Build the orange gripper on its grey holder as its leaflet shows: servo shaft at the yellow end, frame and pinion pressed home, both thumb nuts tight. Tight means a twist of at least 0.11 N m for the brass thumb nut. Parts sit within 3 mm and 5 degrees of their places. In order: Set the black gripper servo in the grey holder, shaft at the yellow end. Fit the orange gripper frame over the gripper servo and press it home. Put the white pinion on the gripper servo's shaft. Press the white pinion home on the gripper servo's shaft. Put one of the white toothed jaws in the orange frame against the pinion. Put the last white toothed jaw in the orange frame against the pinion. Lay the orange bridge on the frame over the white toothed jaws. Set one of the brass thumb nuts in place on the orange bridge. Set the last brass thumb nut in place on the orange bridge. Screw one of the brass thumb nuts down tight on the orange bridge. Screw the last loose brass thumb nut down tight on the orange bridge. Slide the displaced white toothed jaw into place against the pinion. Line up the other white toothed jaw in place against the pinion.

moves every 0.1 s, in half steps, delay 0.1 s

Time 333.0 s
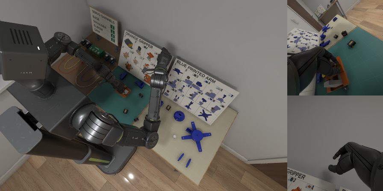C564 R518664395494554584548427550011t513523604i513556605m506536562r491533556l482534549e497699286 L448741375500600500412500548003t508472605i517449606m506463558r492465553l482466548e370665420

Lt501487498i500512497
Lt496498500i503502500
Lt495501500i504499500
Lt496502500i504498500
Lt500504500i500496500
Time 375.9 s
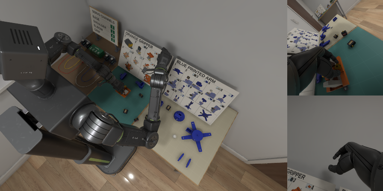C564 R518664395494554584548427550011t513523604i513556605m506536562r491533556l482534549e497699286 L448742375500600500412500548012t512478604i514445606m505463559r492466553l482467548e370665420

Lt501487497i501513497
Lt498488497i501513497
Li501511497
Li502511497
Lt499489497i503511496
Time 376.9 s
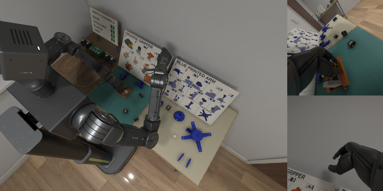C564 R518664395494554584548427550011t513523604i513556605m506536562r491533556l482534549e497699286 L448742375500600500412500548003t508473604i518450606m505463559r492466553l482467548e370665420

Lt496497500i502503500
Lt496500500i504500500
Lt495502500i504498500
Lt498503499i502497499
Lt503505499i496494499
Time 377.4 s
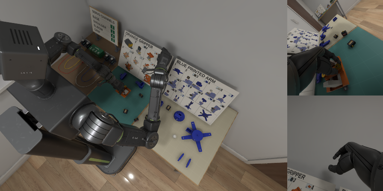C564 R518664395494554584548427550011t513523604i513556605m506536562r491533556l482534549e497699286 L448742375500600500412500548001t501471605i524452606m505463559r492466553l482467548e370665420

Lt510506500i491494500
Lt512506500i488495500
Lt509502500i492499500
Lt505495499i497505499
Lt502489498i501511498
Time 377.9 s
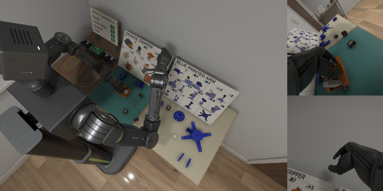C564 R518664395494554584548427550011t513523604i513556605m506536562r491533556l482534549e497699286 L448742375500600500412500548011t512478604i513445606m505463559r492466553l482467548e370665420

Lt501487497i502513497
Lt498490497
Lt498490498i502511497
hold
Lt498489497i502512496
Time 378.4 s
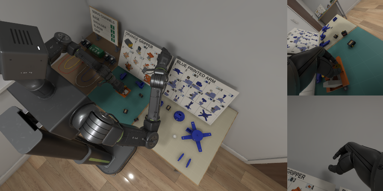C564 R518664395494554584548427550011t513523604i513556605m506536562r491533556l482534549e497699286 L448742375500600500412500548005t512473604i514449606m505463559r492466553l482467548e370665420

Lt498488497i503512496
Lt498487497
hold
Lt500487498i500512497
Lt502487498
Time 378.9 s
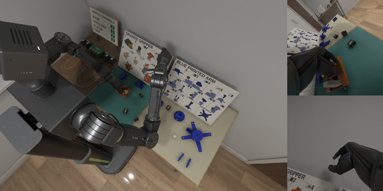C564 R518664395494554584548427550011t513523604i513556605m506536562r491533556l482534549e497699286 L448742375500600500412500548002t507472604i519451606m505463559r492466553l482467548e370665420

Lt496499500i504502500
Lt495501499i505499499
Lt496502499i504498499
Lt500505500i499495500
Lt507507500i494494500
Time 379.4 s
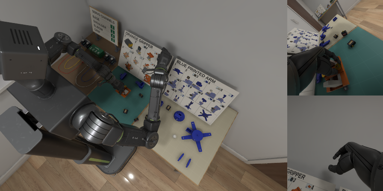C564 R518664395494554584548427550011t513523604i513556605m506536562r491533556l482534549e497699286 L448742375500600500412500548001t501471604i524452605m505463559r492466553l482467548e370665420

Lt511506500i489494500
Lt511503500i490498500
Lt507498500i494503500
Lt503491499i499509499
Lt501487497i501513497
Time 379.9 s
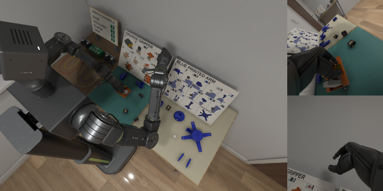C564 R518664395494554584548427550011t513523604i513556605m506536562r491533556l482534549e497699286 L448742375500600500412500548010t513477604i513446606m505463559r492466553l482467548e370665420

Lt498489498i502512497
Lt498490497
Lt498489497
Lt498489497i503512496
Lt498488497i504512496
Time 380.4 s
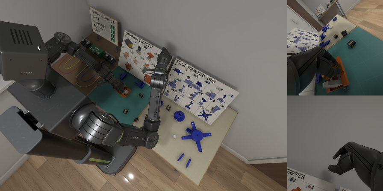C564 R518664395494554584548427550011t513523604i513556605m506536562r491533556l482534549e497699286 L448742375500600500412500548005t511473604i513449606m505463559r492466553l482467548e370665420

Lt498487497
Li502512496
Lt501487498i501512496
Li500512496
Lt497498500i503502500
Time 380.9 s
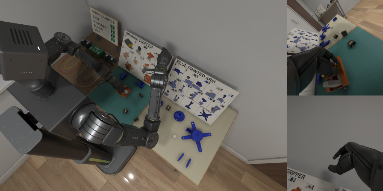C564 R518664395494554584548427550011t513523604i513556605m506536562r491533556l482534549e497699286 L448742375500600500412500548001t505471604i520451606m505463559r492466553l482467548e370665420

Lt496501500i504499500
Lt495502500i504498500
Lt499504500i501497500
Lt504506500i495494500
Lt510506500i490494500
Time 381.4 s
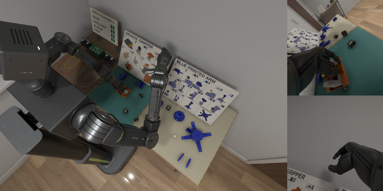C564 R518664395494554584548427550011t513523604i513556605m506536562r491533556l482534549e497699286 L448742375500600500412500548003t500472605i525451606m505463559r492466553l482467548e370665420

Lt512505500i489495500
Lt509500499i493500499
Lt505494499i498507499
Lt502488498i501512498
Lt501488497i502513497
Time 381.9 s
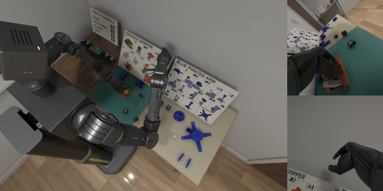C564 R518664395494554584548427550011t513523604i513556605m506536562r491533556l482534549e497699286 L448742375500600500412500548008t513476604i513447605m505463559r492466553l482467548e370665420

Lt498489497
hold
Lt497489497i502511496
Lt498488497i503512496
Lt498488497
Lt498487497i502512496
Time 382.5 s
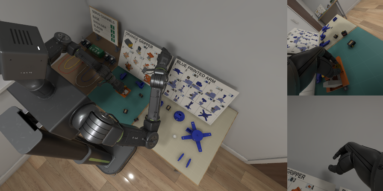C564 R518664395494554584548427550011t513523604i513556605m506536562r491533556l482534549e497699286 L448742375500600500412500548005t511473604i515450606m505463559r492466553l482467548e370665420

Lt499487498i501513497
hold
Lt502487498
Lt496499499i504500499
Lt494501499i505498499
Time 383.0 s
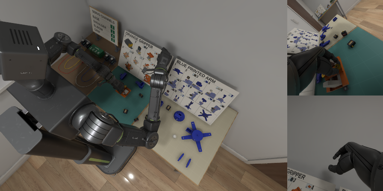C564 R518664395494554584548427550011t513523604i513556605m506536562r491533556l482534549e497699286 L448742375500600500412500548000t505471605i520452606m505463559r492466553l482467548e370665420

Lt496502499i504497499
Lt501505500i498495500
Lt508507500i492494500
Lt512506500i489495500
Lt510502500i491498500
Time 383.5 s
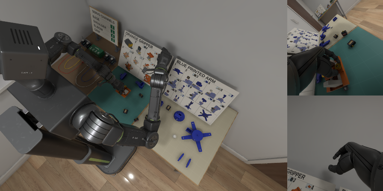C564 R518664395494554584548427550011t513523604i513556605m506536562r491533556l482534549e497699286 L448742375500600500412500548007t503475604i521447606m505463559r492466553l482467548e370665420

Lt506496499i496504499
Lt503490498i500510498
Lt501487498i501513498
Lt498490498i501512498
Lt498490498i502511497
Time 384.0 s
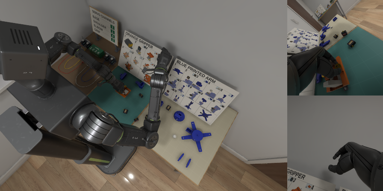C564 R518664395494554584548427550011t513523604i513556605m506536562r491533556l482534549e497699286 L448742375500600500412500548005t513473604i513449605m505463559r492466553l482467548e370665420

Li503511496
Lt498489497i503512496
Lt498488497i503512496
Lt498487497
Lt499487497i502512496
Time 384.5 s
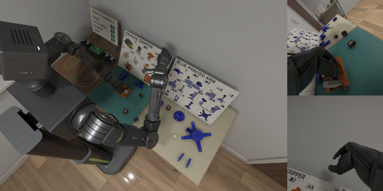C564 R518664395494554584548427550011t513523604i513556605m506536562r491533556l482534549e497699286 L448742375500600500412500548004t510473604i516450606m505463559r492466553l482467548e370665420

Lt500487498
Lt502487498i501512497
Lt496498500i503502500
Lt495501500i505499500
Lt495502500
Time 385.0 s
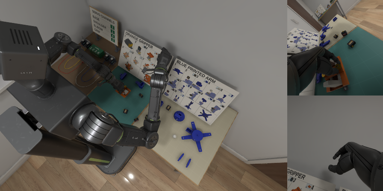C564 R518664395494554584548427550011t513523604i513556605m506536562r491533556l482534549e497699286 L448742375500600500412500548000t504470605i522453606m505463559r492466553l482467548e370665420

Lt500504500i500496500
Lt506506500i494494500
Lt511506500i489494500
Lt512505500i490496500
Lt508499499i494501499
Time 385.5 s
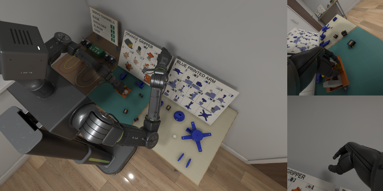C564 R518664395494554584548427550011t513523604i513556605m506536562r491533556l482534549e497699286 L448742375500600500412500548008t506476605i519446606m505463559r492466553l482467548e370665420

Lt504493498i499508498
Lt501488497i501513497
Lt498488497i502512497
hold
Li502511497
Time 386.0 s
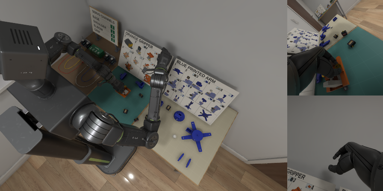C564 R518664395494554584548427550011t513523604i513556605m506536562r491533556l482534549e497699286 L448742375500600500412500548005t513474604i513449605m505463559r492466553l482467548e370665420

Lt498489498i502511497
Lt498488497i502512496
Lt498487497i503512496
Lt499487497
Lt500487498i502512497
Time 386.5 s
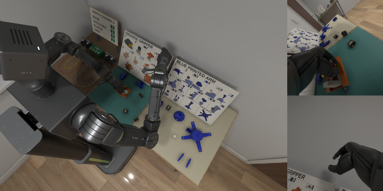C564 R518664395494554584548427550011t513523604i513556605m506536562r491533556l482534549e497699286 L448742375500600500412500548004t508473604i516450606m505463559r492466553l482467548e370665420

Lt502487498i501512497
Lt497498500i503502500
Lt496500500i504500500
Lt495502500i504498500
Lt498503500i502497500
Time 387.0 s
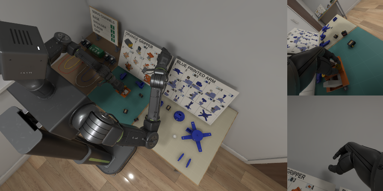C564 R518664395494554584548427550011t513523604i513556605m506536562r491533556l482534549e497699286 L448742375500600500412500548000t503471605i523452606m505463559r492466553l482467548e370665420

Lt503506500i496494500
Lt510506500i491494500
Lt512505500i488495500
Lt510501499i492499499
Lt505495499i497505499
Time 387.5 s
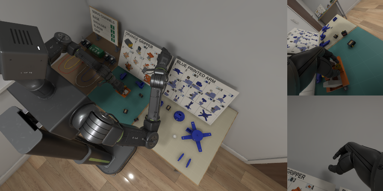C564 R518664395494554584548427550011t513523604i513556605m506536562r491533556l482534549e497699286 L448742375500600500412500548011t511477605i515445606m505463559r492466553l482467548e370665420

Lt502489498i501511498
Lt501487497i502513497
Lt498489497
hold
Lt497489497i502511496
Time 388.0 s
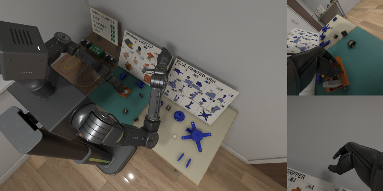C564 R518664395494554584548427550011t513523604i513556605m506536562r491533556l482534549e497699286 L448742375500600500412500548005t513473604i514449606m505463559r492466553l482467548e370665420

Li502512496
Lt498488497i503512496
Lt498487497
Lt499487498i502512497
Lt500487498i500512497
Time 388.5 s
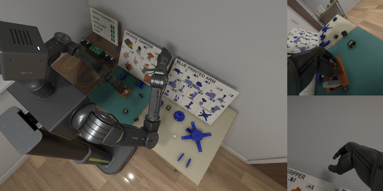C564 R518664395494554584548427550011t513523604i513556605m506536562r491533556l482534549e497699286 L448742375500600500412500548003t508472604i518450606m505463559r492466553l482467548e370665420

Li500512497
Lt496499500i503501500
Lt494501499i505499499
Lt495502499i503497499
Lt500504500i499495500
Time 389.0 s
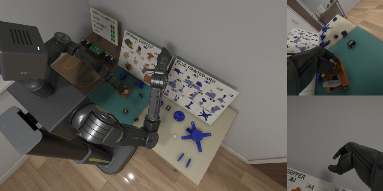C564 R518664395494554584548427550011t513523604i513556605m506536562r491533556l482534549e497699286 L448742375500600500412500548000t502471605i523452606m505463559r492466553l482467548e370665420

Lt507507500i493493500
Lt512506500i489494500
Lt511503500i490498500
Lt507498499i495503499
L498500499t503491499i499509499
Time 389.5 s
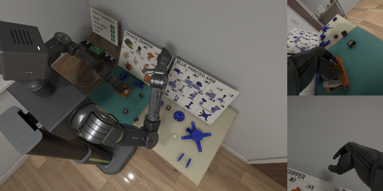C564 R518664395494554584548427550011t513523604i513556605m506536562r491533556l482534549e497699286 L448742375500600500412500548011t511477604i514445606m505463559r492466553l482467548e370665420

Lt501487497i501513497
Lt498489498i502512498
Li502511497
hold
Lt499490497i502511496
